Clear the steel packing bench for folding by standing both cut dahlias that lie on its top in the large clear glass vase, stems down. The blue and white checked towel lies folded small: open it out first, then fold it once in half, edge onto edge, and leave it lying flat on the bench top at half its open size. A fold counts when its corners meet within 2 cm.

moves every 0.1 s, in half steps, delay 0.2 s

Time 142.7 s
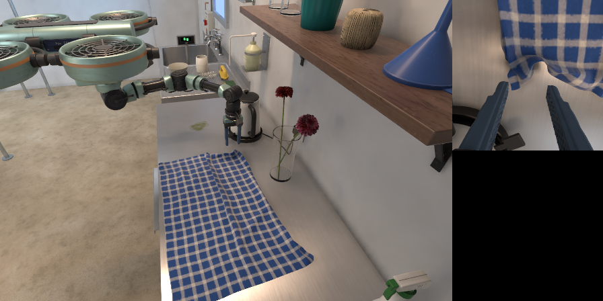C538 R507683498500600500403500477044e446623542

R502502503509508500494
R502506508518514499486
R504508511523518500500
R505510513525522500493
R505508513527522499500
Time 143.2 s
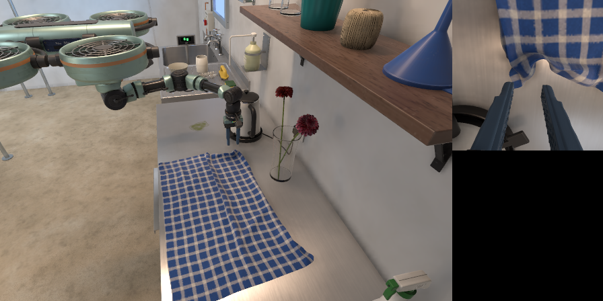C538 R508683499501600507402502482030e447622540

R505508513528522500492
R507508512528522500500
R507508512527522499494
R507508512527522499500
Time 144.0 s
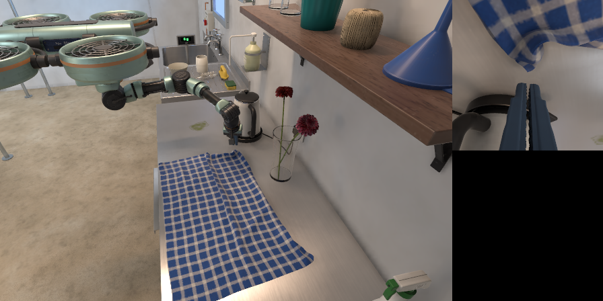C538 R510687504510589544401503517000e451620529

R500546496509508500500
R500544496
R499530498500500500500
hold
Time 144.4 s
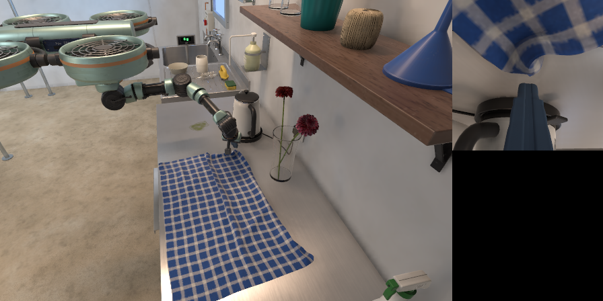C538 R511693505516582555404500528000e452622524

R499506498
hold
R500506500
R501506502
R510506510
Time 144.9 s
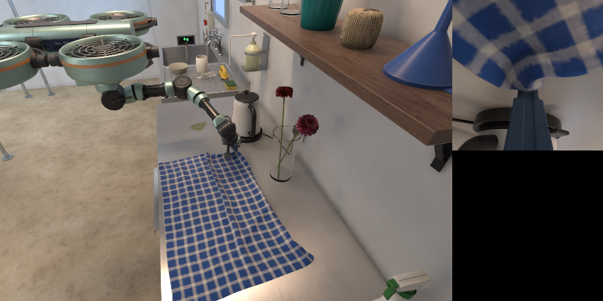C538 R511696505517581556404500528000e452624524

R519506521
R522504527
R525504527
R527504524
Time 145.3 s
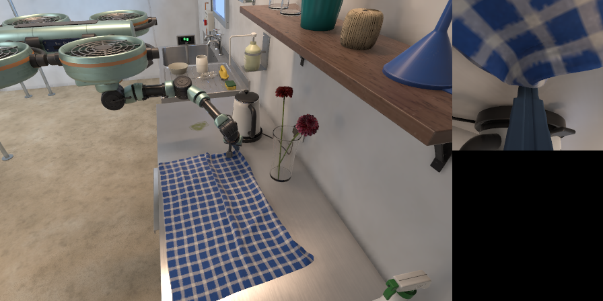C538 R514696508517582555404500528000e452624524

R527504519
R531504517
R533504513
R532504512
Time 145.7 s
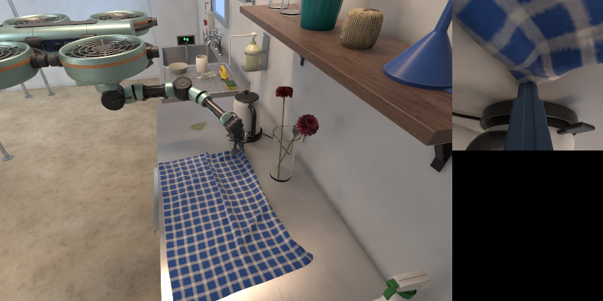C538 R519696512516582555404500528000e452625523

R529500511
R519478501
R500454488
R478444466
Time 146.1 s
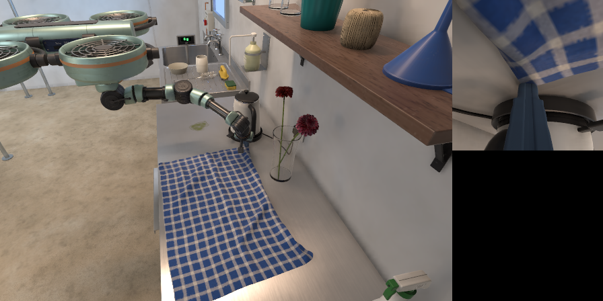C538 R526696514516582555404500528000e453627519

R461452448
R457466444
R458478450e501492497
R474490471e498498501
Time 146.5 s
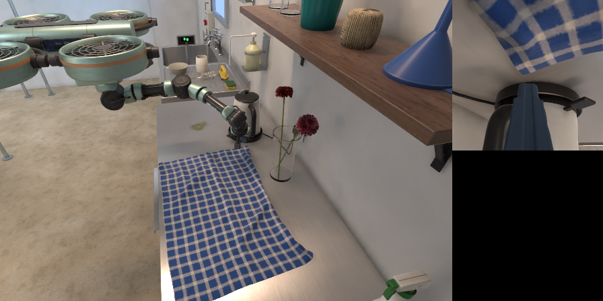C538 R520685506517582555404500529000e453621519

R491498492
hold
hold
R501498486491494496510
R499496470481486490500
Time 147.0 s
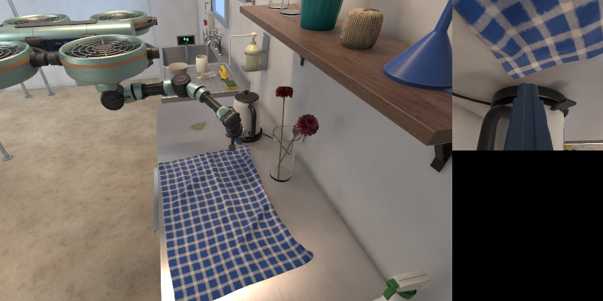C538 R516683501517582555404500528000e453619518

R499492454470476485500
R499488441463468480506
R497488430457464476500
R499486425454462476507
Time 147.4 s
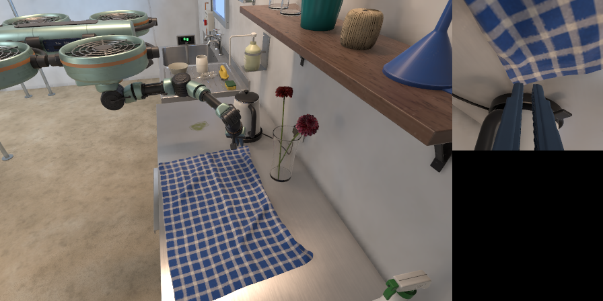C538 R516682495517587546402510518010e452619519

R500484424453460474500
R502484423453460474506
R502482423453460474500
R505482424453458474505
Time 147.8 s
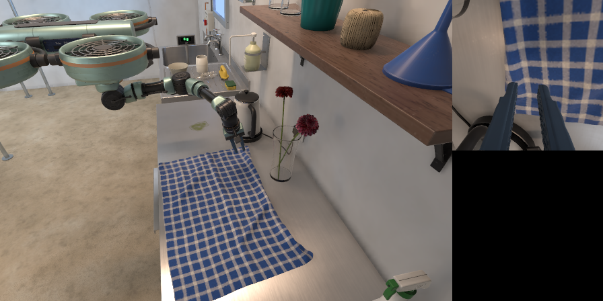C538 R515679479525595520406529483023e452619524

R512490424456452479500
R518500423463448487503
R527506422468442493500
R531512425471438498504
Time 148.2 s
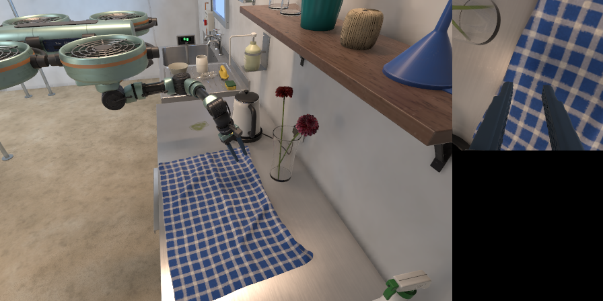C538 R517676462540592498424532443034e451622526

R532514427472438500500
R532514427475440500500
R530512432477444500500
R528514440478450499503
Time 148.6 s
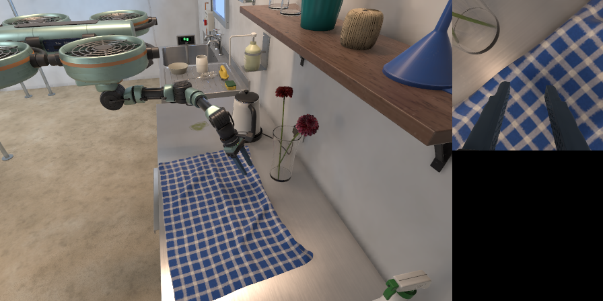C538 R523678445543590497459517410041e454625510

R518528460484466500500
R510540478490480499500
R507530492
hold
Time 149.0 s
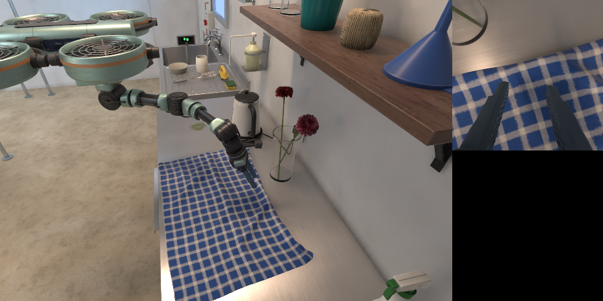C538 R528682432543590499493502400044e451628490

R500500500500500500500
hold
hold
R501522502500500500497
R503542501
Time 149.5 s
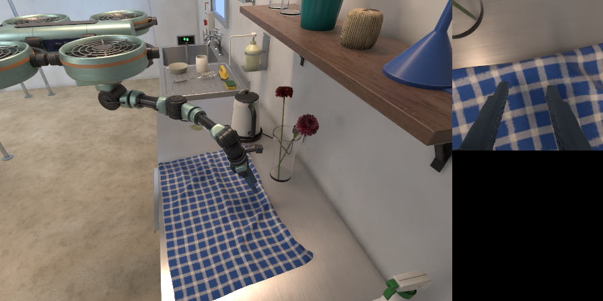C538 R529686431544590499497500400044e451629488

R504544500
R503536501
R500528500
R500520500
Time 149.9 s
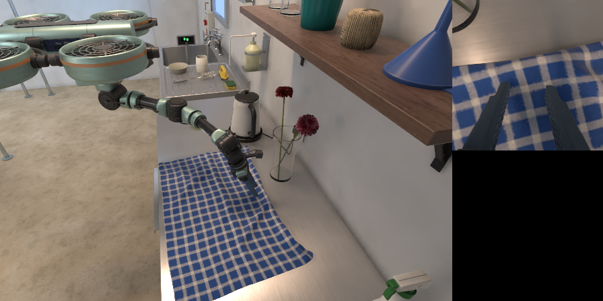C538 R530693431544590499498500400041e450633487

R500512500
hold
R500504500500500500497
R500504500500500500496
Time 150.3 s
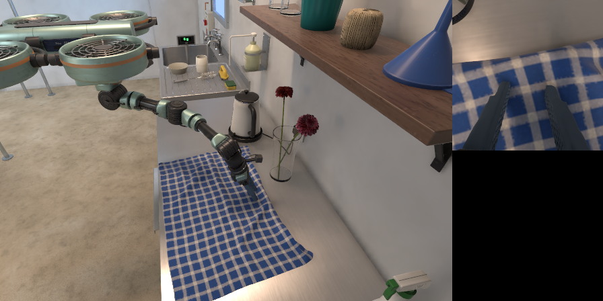C538 R530697431544590499497500400041e450635487

hold
R500504500501500502503
hold
hold
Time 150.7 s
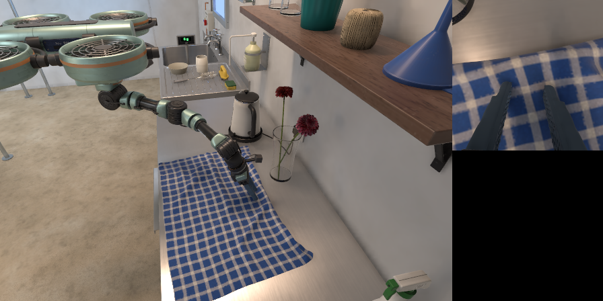C538 R530697431545590499497500400037e450635487

hold
R500504500500500500490
R500504500500500500490
R500504500500500500490
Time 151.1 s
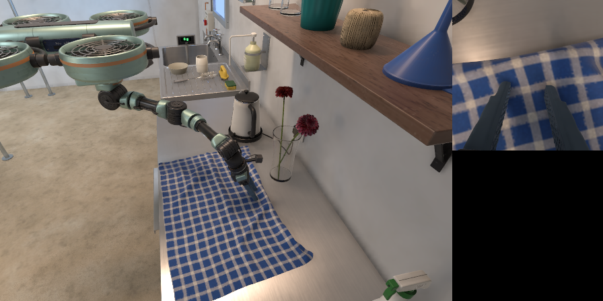C538 R530697431544590499497500400040e450635486

R500504500500500500490
R498504501500500500490
R499504503501500502490
R501504502501500502490
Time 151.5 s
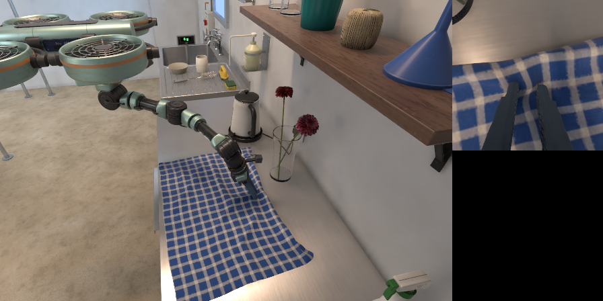C538 R530697431545589499497500400020e450635486

R500504500500500500494
R500504500500500500495
hold
hold
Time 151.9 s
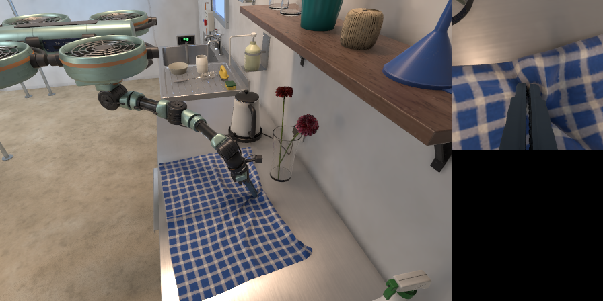C538 R530697431545589499497500400002e450635486

hold
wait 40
R501492502500498491500
R501476502500496479500
R501464502501494469500e512496541
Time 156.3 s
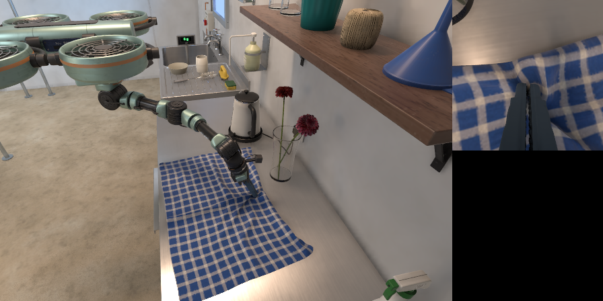C538 R530697431545589499497500400002e450635486

R500458500502494467500e508494534
R500456500501494465500e506494527
R500456500499494466500e505494520
R499464498499494470500e502492515
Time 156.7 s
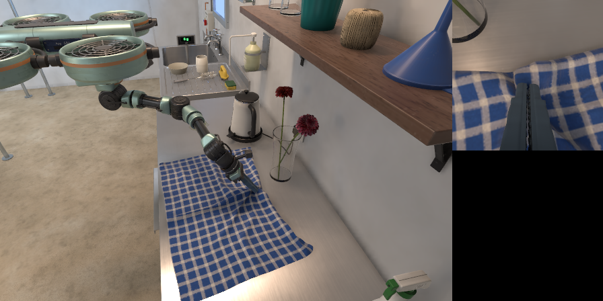C538 R530689431564577502502501400002e452634495

R500470500500494477500
R500482500499496487500
R500492500500500496500
hold
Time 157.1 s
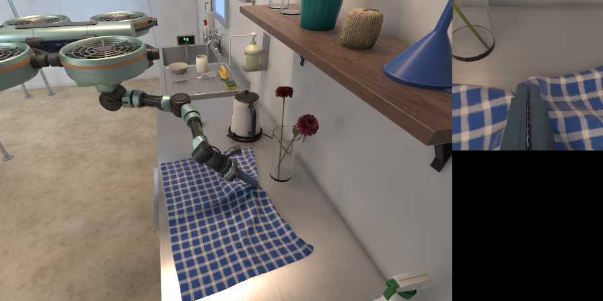C538 R530681431578562505506500400002e453632498

hold
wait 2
R489484497501498502500
R476470495500496504500
R463486491500494507500
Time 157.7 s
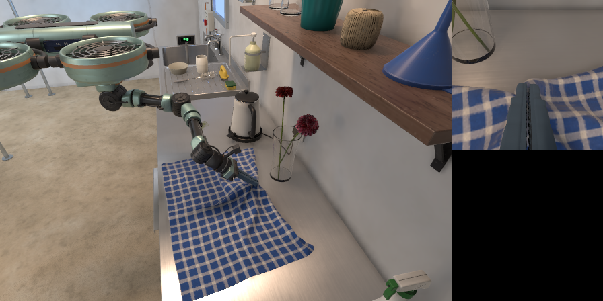C538 R530681431579561504506500400002e453632498

R453512490500492512500
R449528488499490514500
R452534488498490513500
R457536490500494507500
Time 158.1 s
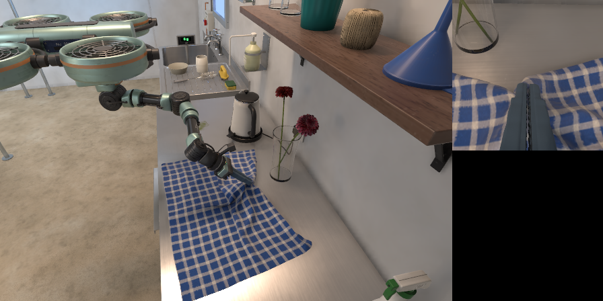C538 R522678430575566507510500400002e453630497

R463538491500498504500
R467538491
R471536494
R482522497
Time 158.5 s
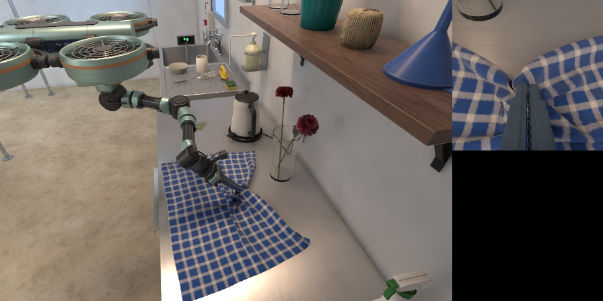C538 R513686427570570510514500401002e452634494

hold
hold
hold
hold
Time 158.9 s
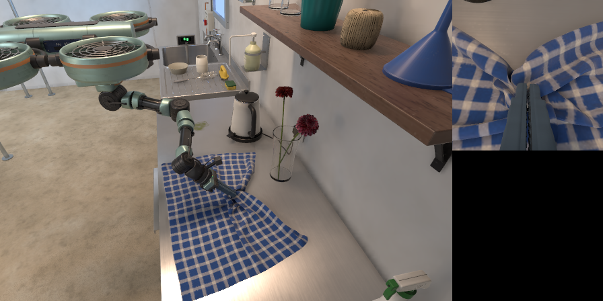C538 R509691426570571510514500401002e452636493

R500500500500500500510
hold
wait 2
R500500500500500500512
hold
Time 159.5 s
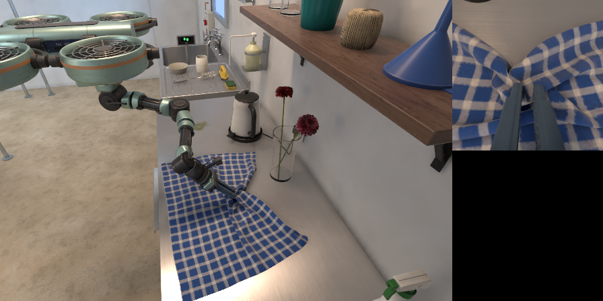C538 R509691426570571510514500401012e452636493

R500498500500500500503
R496478500
R491458500499502503500
R500458507500510509500
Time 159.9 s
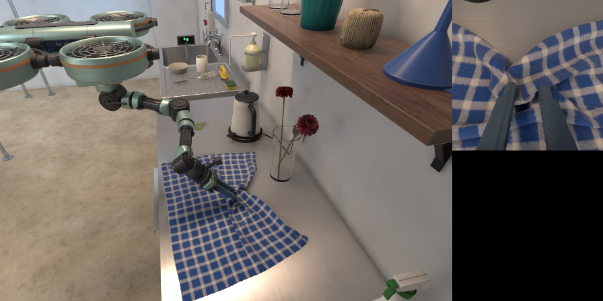C538 R509691426570571510514500401026e452636493

R512470514502518515500
R523482519503520521500
R526488522502522524500
R526490522501524522500
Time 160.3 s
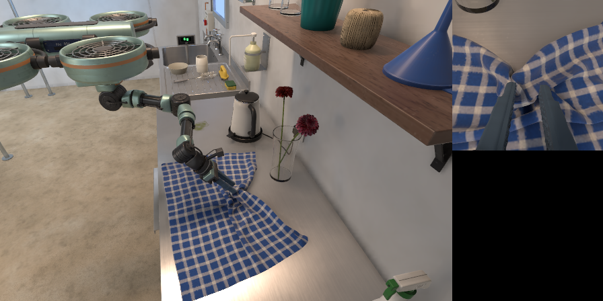C538 R509683428566575506507501400026e453631498

R526490522501526522497
R525490523501526522500
R525490523501524522500
R523490519500522521500
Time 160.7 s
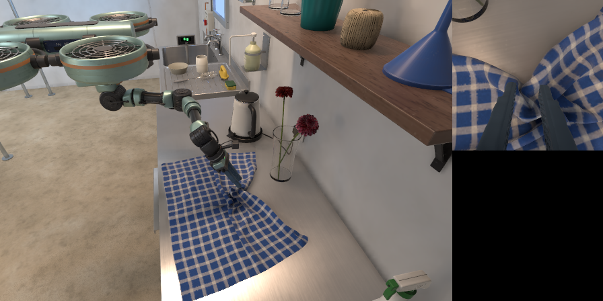C538 R515681432552585496489503401023e454629505

R518492515500518516500
R509496508500510509500
hold
hold
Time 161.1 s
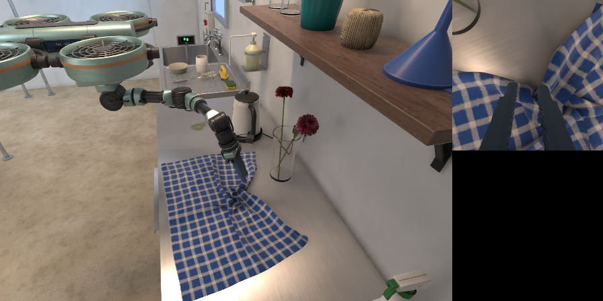C538 R519678437537592489473500404023e454628506

R513508486498508492488
R524516470496516484476
R529526458495518482500
R530530455494516485500
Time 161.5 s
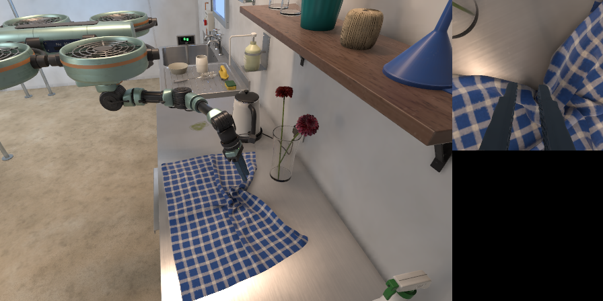C538 R521679436538592487469500405021e454628505

R527540462497510490500
R517544469
R506542478499500498500
R497532486
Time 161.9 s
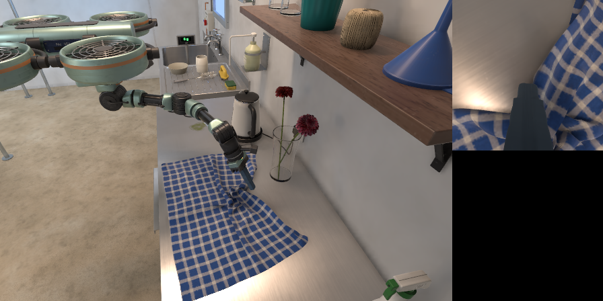C538 R527686427545587480459500409000e453633500

R489522485
R486512480
R483510478
R484510479
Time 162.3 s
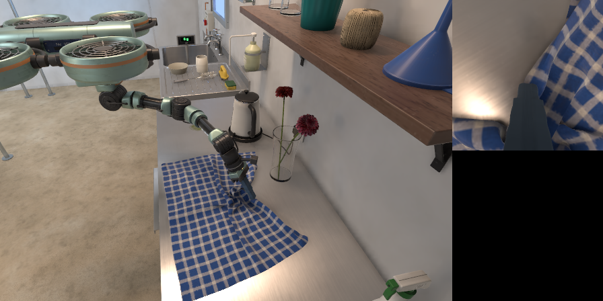C538 R527693423546587479459500409000e452636496

R485512481
R486506483
R490482490
R495456499
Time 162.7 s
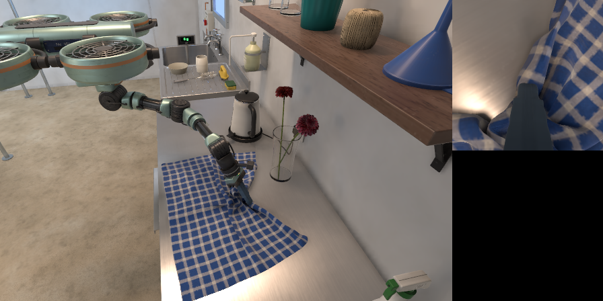C538 R523695419546587479459500409000e452637494

R497444502
R497448502
R498468501
hold
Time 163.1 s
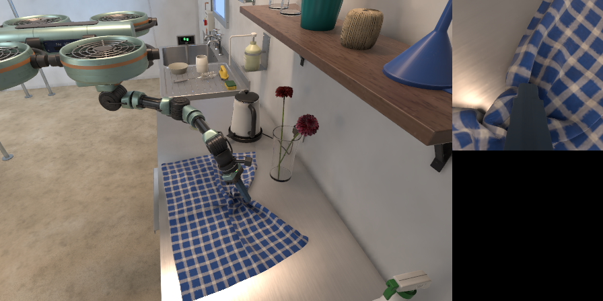C538 R522688417546586479459500409000e452633494

hold
hold
R516512512501490502500
R530526524502480503500
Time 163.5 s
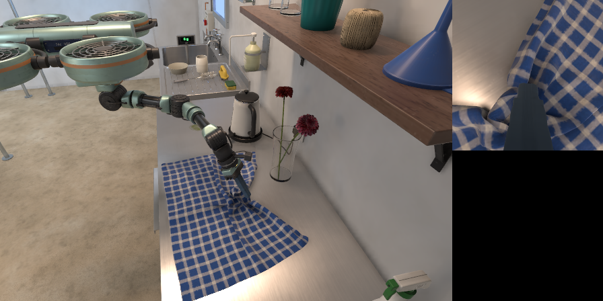C538 R521684418546587479459500409000e452631494

R533534525502478503500
R530536520500480504500
R514536508499488503500
R501532497500496500500
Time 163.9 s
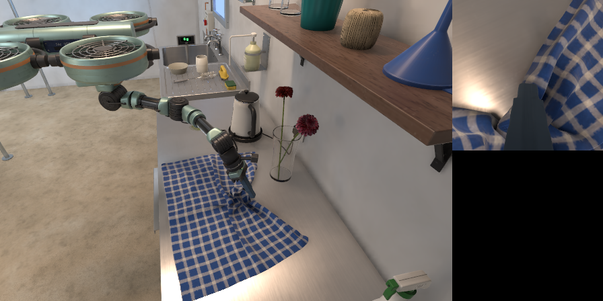C538 R527690422546588486471500404000e451633490

R496528493
R494522494
R495514496
hold
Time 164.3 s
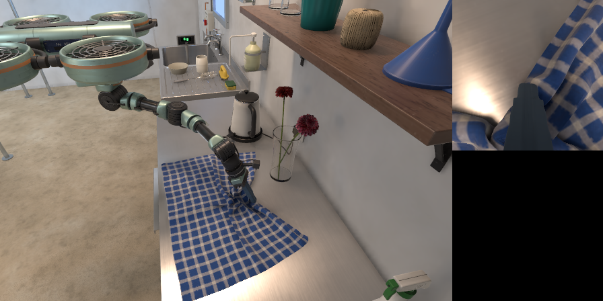C538 R528696422545588488475500403000e450636487

hold
R511506499501504497500
R524504498498508492500
R533504497496512489500
